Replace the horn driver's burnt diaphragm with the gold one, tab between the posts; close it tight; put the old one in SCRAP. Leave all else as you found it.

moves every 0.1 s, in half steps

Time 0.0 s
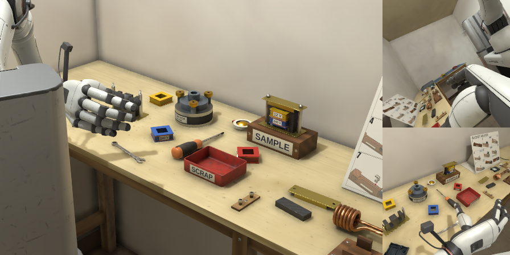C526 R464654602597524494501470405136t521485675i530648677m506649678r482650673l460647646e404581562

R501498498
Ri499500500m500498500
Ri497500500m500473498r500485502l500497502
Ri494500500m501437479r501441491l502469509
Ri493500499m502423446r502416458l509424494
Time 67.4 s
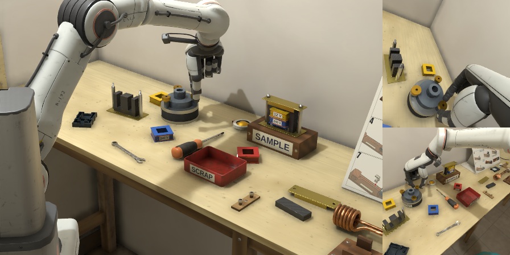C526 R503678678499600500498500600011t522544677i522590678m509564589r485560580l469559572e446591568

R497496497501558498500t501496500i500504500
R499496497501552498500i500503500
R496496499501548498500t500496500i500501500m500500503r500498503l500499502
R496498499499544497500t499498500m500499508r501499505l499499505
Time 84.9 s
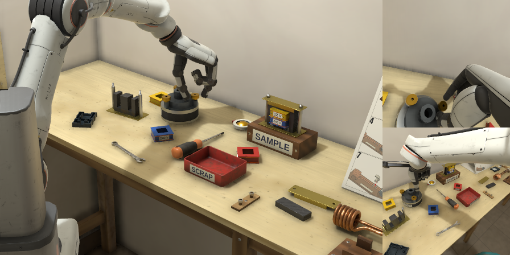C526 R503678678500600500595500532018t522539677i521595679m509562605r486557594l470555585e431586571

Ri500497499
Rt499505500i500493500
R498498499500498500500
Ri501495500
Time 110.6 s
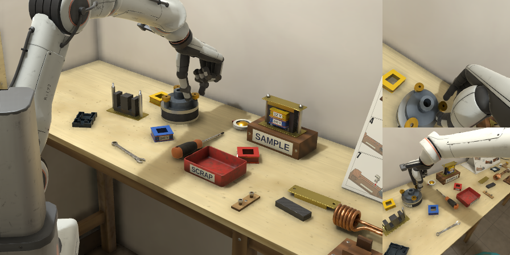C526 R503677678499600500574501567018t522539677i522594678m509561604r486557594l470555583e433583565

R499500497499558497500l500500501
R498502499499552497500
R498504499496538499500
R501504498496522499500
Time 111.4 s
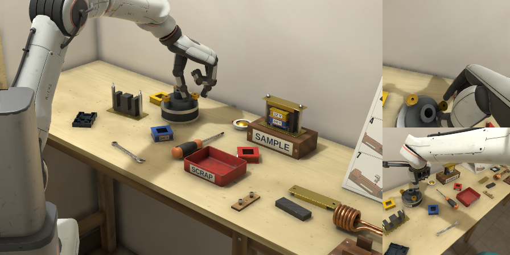C526 R503678678500600500595500532018t522539677i522594678m509561605r486557594l470555584e431586571

Rt500506500i500495500
hold
R499498497500498500500i500494500
Rt500505500i501494500
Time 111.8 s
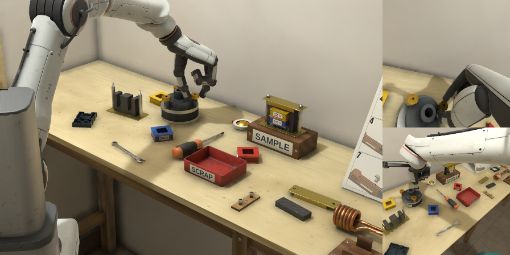C526 R503678678500600499594500533010t522544677i522589678m509561605r486557594l470555584e431586571

Rt500499500i501494500
R499498497500498500500t500503499i500496499
R499498497501488498500t500508497i500492497m500500497r500500497l501501498
R499498497501474498500t501513496i502488496m500499495r500500496l501501496
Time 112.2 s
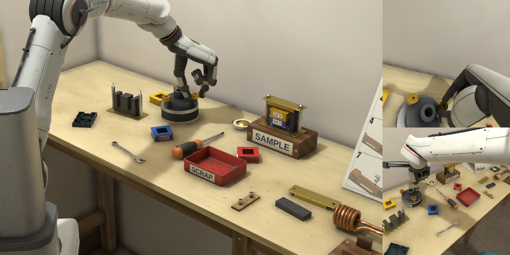C526 R503678678500600499593500537009t522545677i522587678m509562605r486557593l470555584e431586570

R499498497502462501500t501513496i502488496m500500495r500500496
R499498497502452501500i502487496m500500495r500500496l501501496
R499496497502448501500t500512497m500500495r500500496l501501497
R499496497502450501500r500500496l501501497
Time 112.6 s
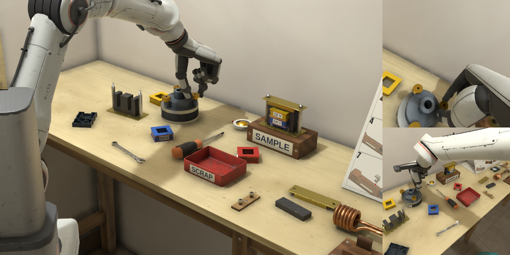C526 R503678678500600499576500565007t522546676i522587678m509562598r486557588l470557579e433584566

R501496496502452501500m500500496r500501496l500501497
R501496496502454501500m500500496r500501496l500500497
R501496498502456501500m500500496r499501496l500501497
R499496497502456501500m500500496r499501496l500501497
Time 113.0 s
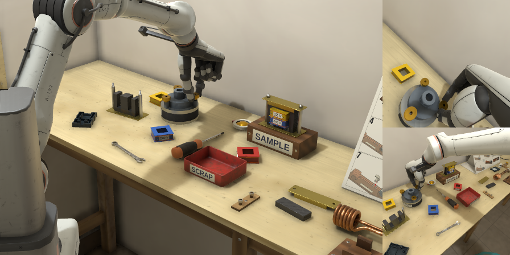C526 R503678678501600499548500588007t522546676i522587678m509562593r486558583l470558575e436584564

R499496497502454501500
R501496496501452503500m500501497r500502498l500501498
R501496498501450503500
R499496497502446501500
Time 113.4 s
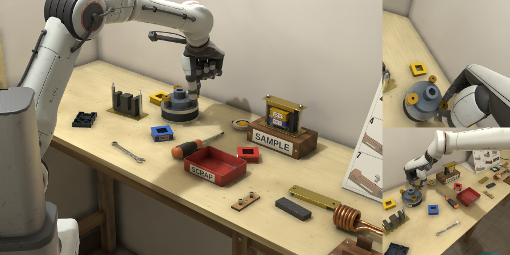C526 R503678678501600499514501599008t522546676i522587678m509563590r486559580l469559572e441587565

R499496497500438500500m500501499r499502499
R499496497499436502500
R501494498501448503500
R499492497501458503500
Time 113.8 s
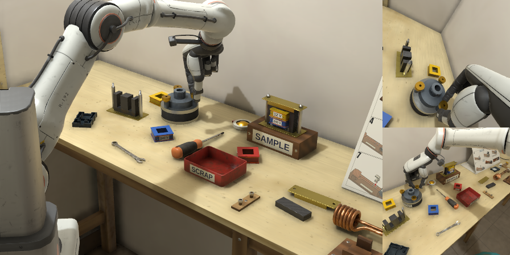C526 R503678678501600500471500596008t522546676i522587678m509564589r485561579l469560572e450594571

R499490496499464502500
R499490497499472502500
R499490497499484502500
hold
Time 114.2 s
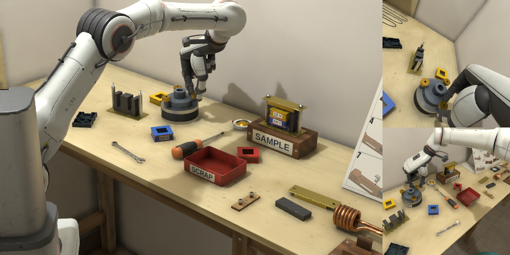C526 R503678678501600500452500588008t522546676i522587678m509564589r485561579l469560572e454600574

hold
R499494497500508500500t500510497i502488496
R499498497500520500500t500504499i501494499
R499498497500542500500t500499500i500501500
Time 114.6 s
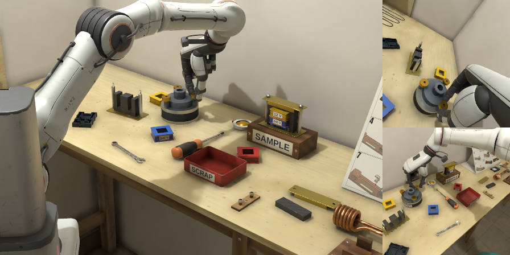C526 R503678678500600500458500591009t521546676i522587678m509564589r485561579l469560572e453599573

R499496497500562500500
R499494497503566499500t501498500i500502500
R499496497503562499500t501498500i500502500
R497498497501558498500t500496500i499503500
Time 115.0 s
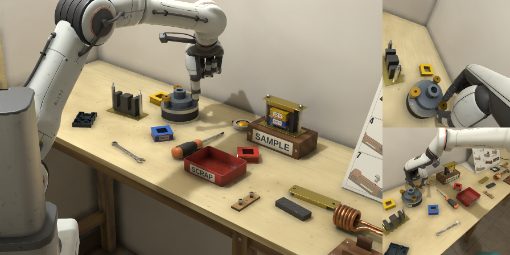C526 R503677678499600500502500600012t522543676i522590679m509564589r485561579l469560572e444589566

R497498497501554498500t500496500i499504499m500498507r500498506l501498505
R496496499501548498500m500499506r500498505l500498505
R498498499499546497500t500498500m500499511r501497510l500497508
R496500499499544497500r501500506l500499505
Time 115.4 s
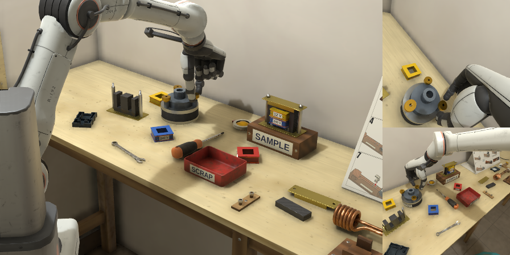C526 R503677678499600500540501592017t522540676i521595678m510562596r486558586l469557578e438584564

R496498499501544498500m499501506r500500505l501500504
R496498499501544498500m499500503r499500503l501500502
R498498499499544497500m499500503l501500502
R496498499498546499500m500500503r500499502l500500502
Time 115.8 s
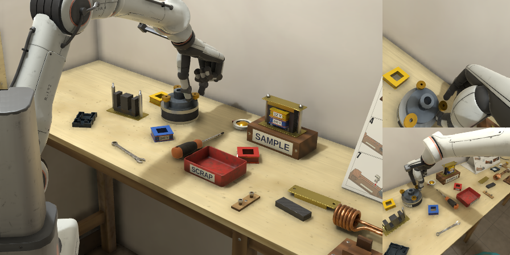C526 R503677678499600500567501574018t522539676i521595678m509562602r486558592l469556582e434583564

R496500499498550499500m500500503r500499502l500500502
R498500499499558497500i500499500
R500500500499554497500l501499501
R498502499499540497500l501499501
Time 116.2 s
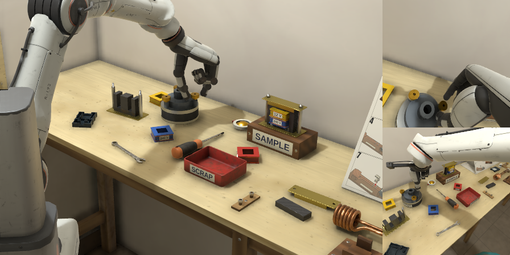C526 R503677678499600500591501542018t522539676i521595678m509561605r486557593l469556584e432585569

R498502499499522497500
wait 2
R499498497500500500500
hold
Rt500503500i500497500
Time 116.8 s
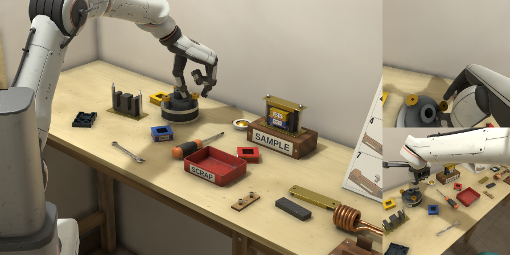C526 R503678678500600500595500532018t522539676i521595678m509561605r486557594l470555585e431586571

Rt500504500i500496500
R499498497t500504500i500496500
R499498497500498500500t500504500i500495500
Rt500503500i501495500
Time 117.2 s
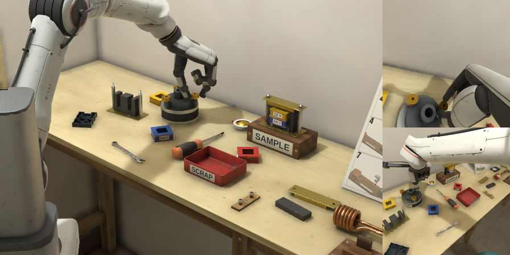C526 R503678678500600500594500533011t522544677i522590678m509561605r486557594l470555585e431586571

R499498497500498500500t499500500i501495500m499500501
R499498497500494500500t500498500i501495500
R499498497500482500500t500503499i500497499
R499498497500468500500t500508498i500493497m501501497r500501497l500501497
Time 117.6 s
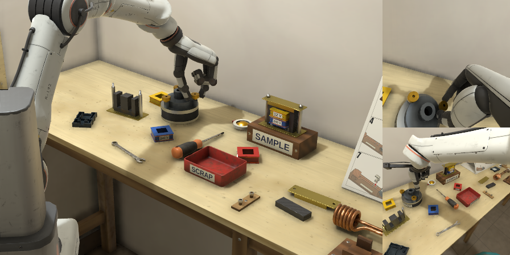C526 R503678678500600499591500542009t522544676i523587678m508561606r486557594l470555585e431586570

R499498497500458500500t501513497i501489496m501499495r500500496l501501496
R499498497502450501500i501488496m501500495r500500496
R499496497502448501500m500500495r500500496l501501496
R499496497502450501500m500500495r500500496
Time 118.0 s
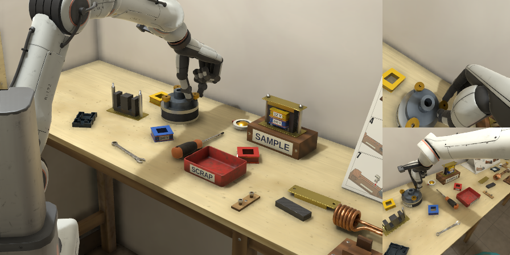C526 R503678678500600499569501572008t522546676i522587678m509562599r486557588l470557579e433584565

R499496497502454501500t500510497m500500496r500501496l501501497
R499496496502456501500m500500496r500501496l500501497
R499496496502456501500m500500496r500501496l500501497
R501496496502454501500
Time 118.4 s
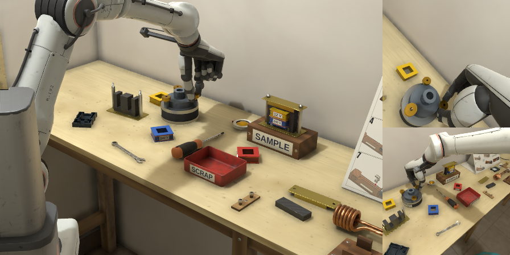C526 R503678678501600499541501591007t522546676i522587678m510562594r486558583l469558575e436584564

R501496498501452503500i502488497m500500496r500501496l500501497
R499496497501452503500
R499496497502450501500m500501497r500502498l500501498
R499496497502442501500
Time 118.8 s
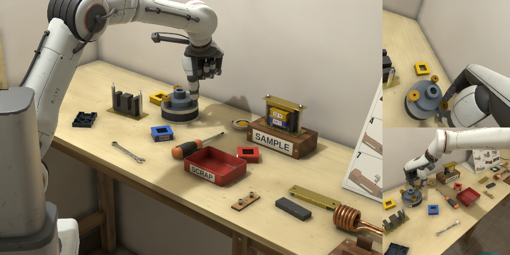C526 R503678678501600499504501600008t522546676i522587678m510563590r486559580l469559573e442587566

R499496497501434503500m500502498r499502499
R499494497501442503500
R499492497499454502500
R499490497499462502500
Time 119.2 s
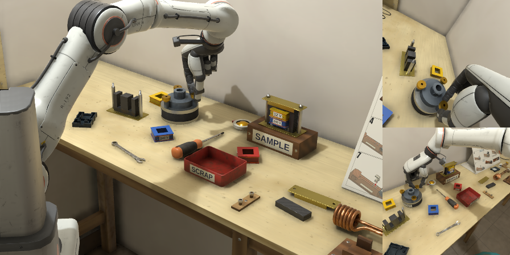C526 R503678678501600500464500593009t522546676i522587678m510564589r486561580l469560573e451595571

R499490497499466502500
R499490496499478502500
hold
R497496497499498502500
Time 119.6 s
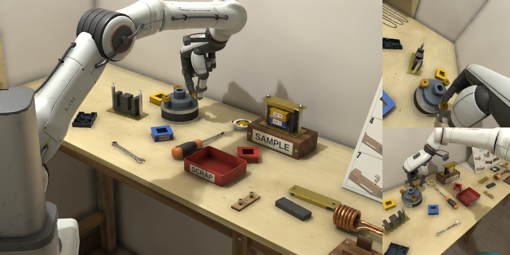C526 R503676677500600500452500588009t521546676i522587678m510564589r486561580l469560573e454600574

hold
R498498499
R498484499
R499466497
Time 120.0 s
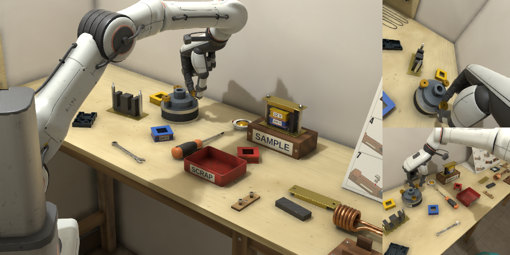C526 R503675678500600500452500588009t521546676i522587678m510564589r486561580l469560573e455601575

R504448487500508500500
R515438473500520500500
R527452454500536500500
R538482439500548500500
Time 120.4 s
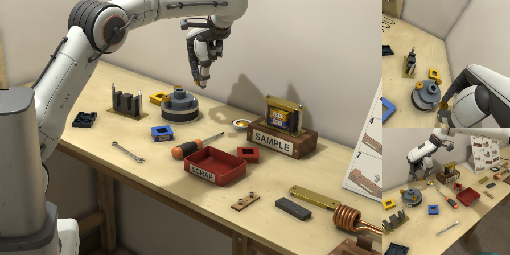C526 R508665671500600500470500595009t521546676i522587678m510564589r486561580l469560573e451594568

R538522441500546500500
R526556458500534500500
R514582475499520497500
R506592489
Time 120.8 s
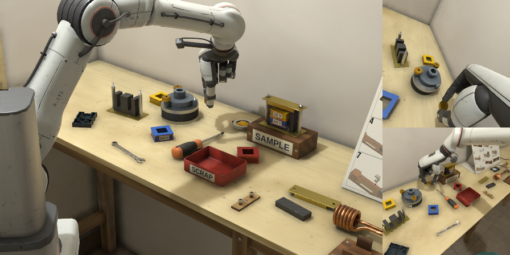C526 R513678663499600500492500600009t521546676i522587678m510564589r486561580l469560573e448587561

R499586497
R498570499
R498550499
R498534499
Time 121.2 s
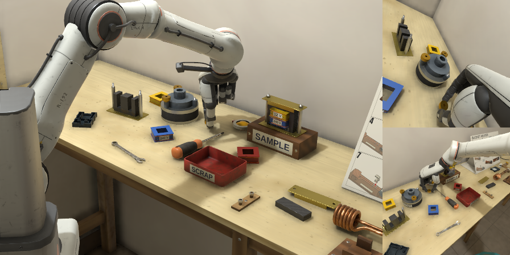C526 R513693663500600499492501600009t521546676i522587678m510564589r486561580l469560573e451590563

R496516499
R496504499
hold
hold
Rt500507499i501493498
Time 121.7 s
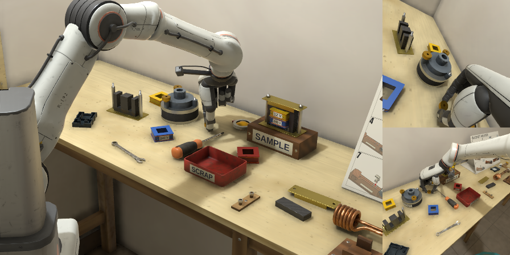C526 R513694663500600500492500600009t521545676i522587678m510564589r486561580l469560573e451591564

Rt500502500i500498500
Rt500499500i500501500
Ri500502500
Rt501499500i500502500
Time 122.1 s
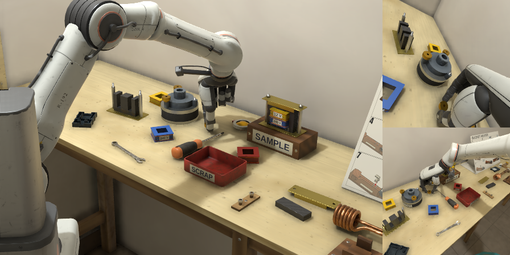C526 R513694663500600500492500600012t520543676i522588678m510564589r486561580l469560573e451591564

Rt501498500i500503500
Rt500493500i499508500m500500503r500499502l500499502
Rt500492500i499509500m500495506r500498506l501497507
Rt500494500i499509500m499499508r500498505l500498505
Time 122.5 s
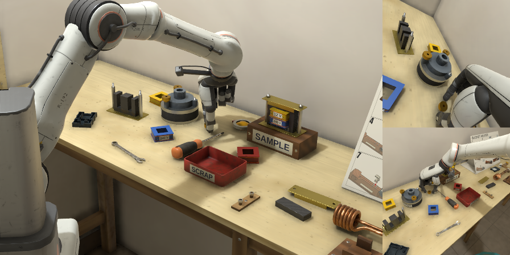C526 R513694663500600500492500600020t521538676i522595678m510563592r486559582l469558575e451591564

Rt500498500m499499511r500498509l501498507
Rl501499506
Rt501501500i500499500m500500508r500499507l501499506
R499492497t501506499i501496499m500500503r500500503l501499502
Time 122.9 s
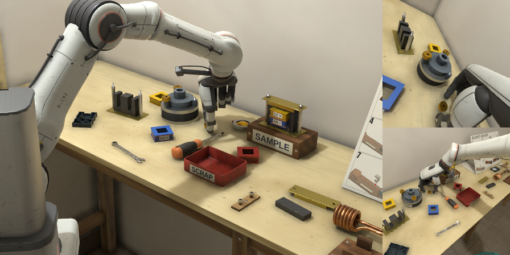C526 R513694663500600500492500600024t521536676i521600678m509561603r486557592l469556583e451591564

R499474497t501510498i501491498m500500498r500501498l501500497
R499448497t501512498i501488498m500500495r500500496
R498422499t499496501i499504501m500500499r500500499l501500500
R496408501500504500500t499493502i499506502m500500505r500500504l500500503
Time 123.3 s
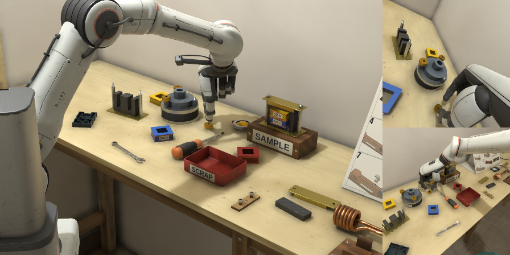C526 R513684663500600500492500600010t522545675i522591677m509561600r486557590l470556581e449588562

R492400504500512500500t499491502i499505502m500500503r500500503
R488412511499524502500m500501503r500500502l500500502
R483450520499538502500i500498500
R478484524500548500500
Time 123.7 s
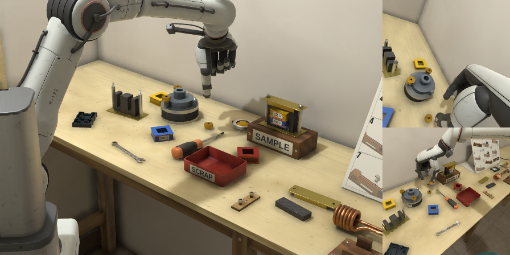C526 R511668665499600500510501599021t521537677i522597679m509562605r486557593l470556585e442584559

R477498526500548500500
R478498524501546498500
R480500523501544498500
R478498524501544498500
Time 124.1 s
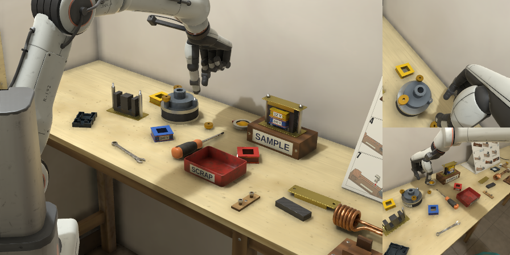C526 R507667671499600500544501590022t521536677i522597678m509562605r486557593l470556585e436581558

R478500524501544498500
R478500524501544498500
R480500525498546499500
R480500525498550499500
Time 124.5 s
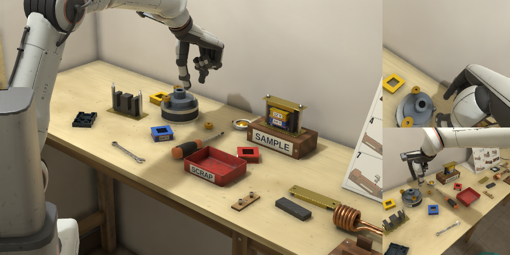C526 R502667677499600500572501569022t521536677i522597678m509562605r486557593l470556585e432581562

R476500528499554497500
R473500531499558497500
R473502533498560499500
R473502531498562499500
